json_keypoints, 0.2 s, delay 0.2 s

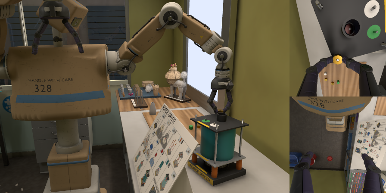R 281 46 524, 0 0 -100, 0 100 0, 126, tips 0 -74 146, 0 74 147. L 199 675 242, 0 0 -100, 1 -100 0, 18, tips 0 17 145, 0 -17 146. Base. Camera 1141 189 576, -95 16 -26, 17 99 -2
{"right": {"points": [281.1, 46.6, 643.9, 281.4, -26.9, 524.2, 281.3, 119.2, 523.7], "thumb": [0.0, -74.4, 146.1], "index": [0.0, 73.6, 146.7]}, "left": {"points": [200.0, 674.7, 361.9, 199.5, 656.1, 241.8, 199.3, 693.9, 241.9], "thumb": [0.0, 17.4, 144.7], "index": [0.0, -17.0, 145.7]}, "base": [0.0, 0.0, 0.000]}

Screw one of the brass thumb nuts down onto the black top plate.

{"right": {"points": [281.5, 46.1, 643.9, 281.7, -27.3, 524.2, 281.6, 118.8, 523.7]}, "left": {"points": [200.7, 675.2, 363.3, 189.8, 654.6, 243.2, 211.9, 695.9, 243.3], "thumb": [0.0, 22.8, 145.2], "index": [0.0, -23.0, 146.3]}, "base": [0.1, -0.1, 0.000]}
